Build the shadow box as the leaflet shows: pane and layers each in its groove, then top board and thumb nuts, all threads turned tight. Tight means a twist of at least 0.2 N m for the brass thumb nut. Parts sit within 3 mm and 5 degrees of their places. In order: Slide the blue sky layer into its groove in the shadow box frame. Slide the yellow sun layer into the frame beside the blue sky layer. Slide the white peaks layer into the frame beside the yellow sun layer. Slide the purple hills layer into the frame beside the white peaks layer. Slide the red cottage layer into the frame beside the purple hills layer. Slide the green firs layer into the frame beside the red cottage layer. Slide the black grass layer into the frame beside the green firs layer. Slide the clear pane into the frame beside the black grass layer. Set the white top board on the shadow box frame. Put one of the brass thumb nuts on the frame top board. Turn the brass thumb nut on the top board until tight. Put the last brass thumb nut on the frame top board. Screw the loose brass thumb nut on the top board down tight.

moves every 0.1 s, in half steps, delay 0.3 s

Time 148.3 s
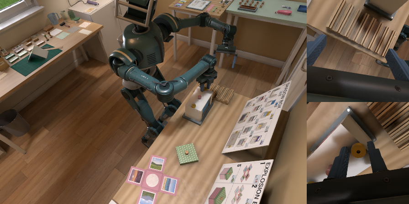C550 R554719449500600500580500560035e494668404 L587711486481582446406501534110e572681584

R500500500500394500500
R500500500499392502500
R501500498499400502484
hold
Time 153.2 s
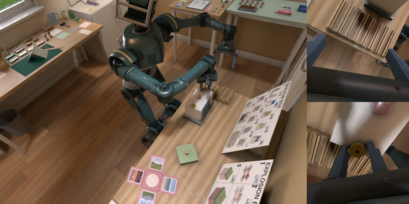C550 R554719449501600500403500475035e494670404 L587711486481582446406501534110e572681584

R500500500500398500500
R501500498500398500500
R501500498500396500500
R500500500500396500500
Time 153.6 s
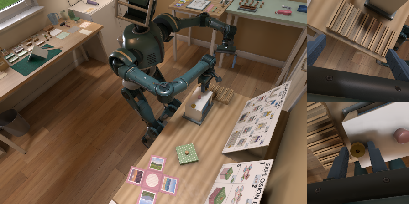C550 R554719449501600500449500414035e494669404 L587711486481582446406501534110e572681584

R500500500500398500500
R500500500499398502500
R500500500499398502500
R500500500502398501500
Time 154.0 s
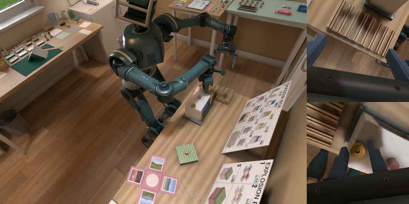C550 R554719449501600500524500403035e494669404 L587711486481582446406501534110e572681584

R500500500502398501500
R500500500500398500500
R499500502500396500500
R500500500500396500500
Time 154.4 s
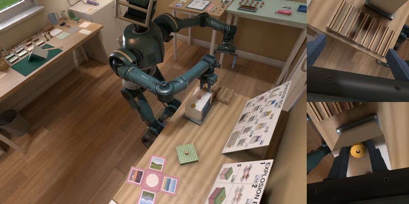C550 R554719449500600500585500447035e494668404 L587711486481582446406501534110e572681584

R500500500502398501500
R500500500502398501500
R500500500500398500500
R500500500500398500500
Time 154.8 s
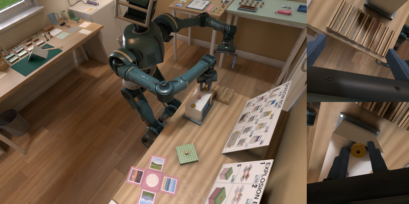C550 R554719449500600500597500523035e494668404 L587711486481582446406501534110e572681584

R500500500500396500500
R500500500500406500483
R500500500500450500500
R500500500500502500500
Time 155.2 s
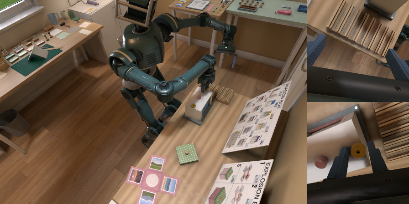C550 R554719449500600500554500584035e494667404 L587711486481582446406501534110e572681584

R500500500500552500500
R500500500500588500500
R500500500500602500492
R500500500500602500500
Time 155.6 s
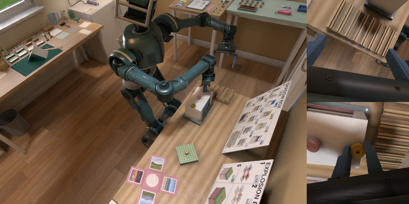C550 R554719449501600500533500594025e494667404 L587711486481582446406501534110e572681584

R501500498500602500500
R501500498500602500500
R500500500500602500500
R500500500500604500500
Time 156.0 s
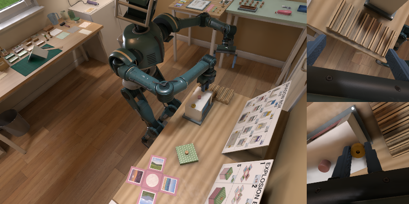C550 R554719449500600500589500546025e494668404 L587711486481582446406501534110e572681584

R498500499500604500500
R498500499500602500500
R498500499500602500500
R500500500500602500500
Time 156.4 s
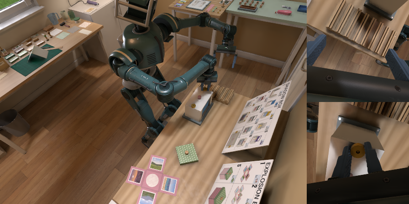C550 R555719449501600500596500470025e494668404 L587711486481582446406501534110e572681584

R500500500500602500500
R500500500500604500500
R498500499499602502500
R498500499499602502500
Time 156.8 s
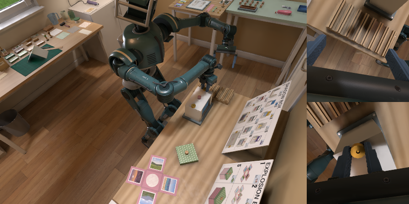C550 R554719449501600500548500412025e494669404 L587711486481582446406501534110e572681584

R499500502500604500500
R499500502498600499500
R500500500500576500500
R500500500500548500504
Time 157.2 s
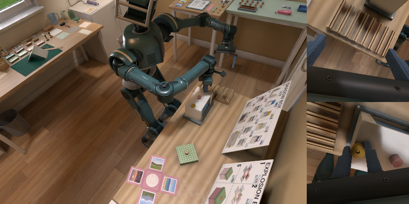C550 R554719449500600500473500404025e494669404 L587711486481582446406501534110e572681584

R500500500500536500500
R500500500500494500504
hold
hold
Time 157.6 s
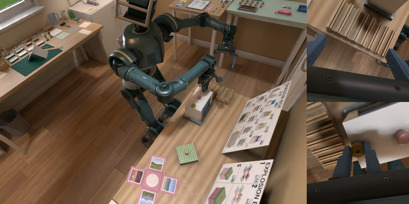C550 R554719449501600500430500428024e494669404 L587711486481582446406501534110e572681584

hold
hold
R500500500500498500517
hold
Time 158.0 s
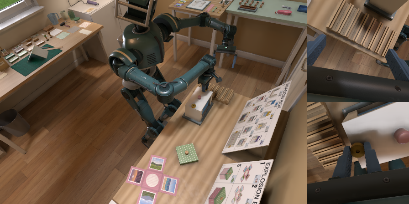C550 R554720449500600500434500425023e494669404 L587711486481582446406501534110e572681584

hold
hold
hold
hold
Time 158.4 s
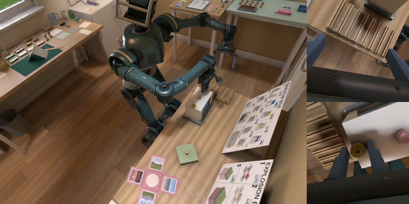C550 R554720449500600500434500425040e494669404 L587711486481582446406501534110e572681584

R500476500
R499452497
R493434479498496495500
R483432453496490491540
R473452428494484486540
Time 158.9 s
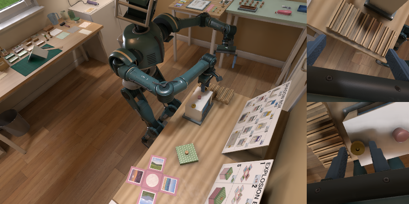C550 R554714449501600500434500425040e494667404 L587711486481582446406501534110e572681584

R466484411491478482540
R463498401492476480540
R463500401492478480540
R463500401490478479540
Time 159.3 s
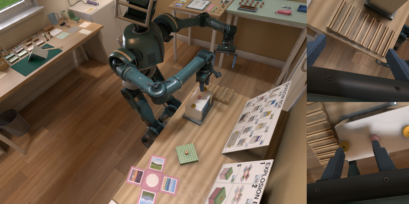C550 R549704434512599495444503417060e482662393 L587711486481582446406501534110e572681584

R464500403490478479532
R464498403493478479500
R462498402493476479500
R462498402490478479500
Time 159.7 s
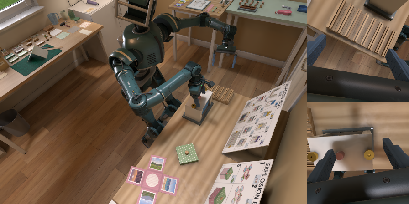C550 R540704412528596492459504409096e460665382 L587711486481582446406501534110e572681584

R464498403490478479500
R464498403490478479500
R465498406490478479500
R469498424493482483500
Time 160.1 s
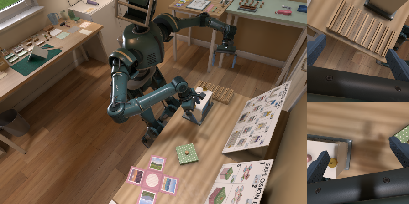C550 R532704391545589492476503403110e435668379 L587711486481582446406501534110e572681584

R479498444495488488500
R490498470496494494500
hold
hold
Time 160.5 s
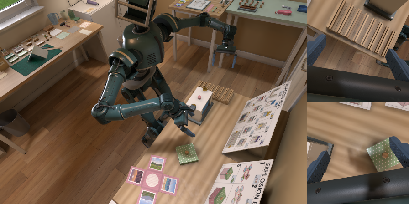C550 R525703374557582494490499401110e420669381 L587711486481582446406501534110e572681584

hold
hold
hold
hold
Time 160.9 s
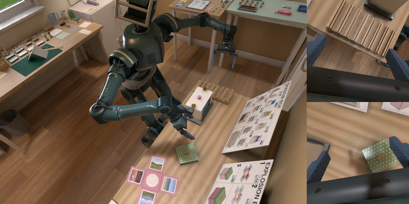C550 R524703373557582493490499400110e419669381 L587711486481582446406501534110e572681584

hold
hold
hold
hold
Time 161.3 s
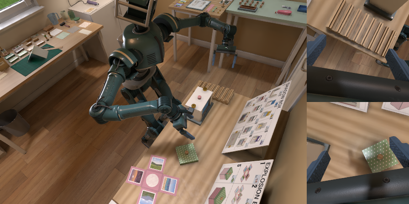C550 R524703373557582493490499400110e419669381 L587711486481582446406501534110e572681584

hold
hold
hold
hold
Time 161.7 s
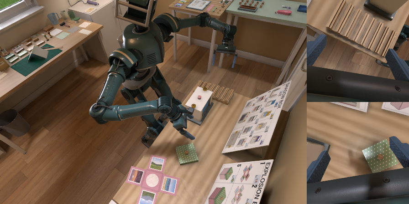C550 R524703373557582493490499400110e419669381 L587711486481582446406501534110e572681584

done
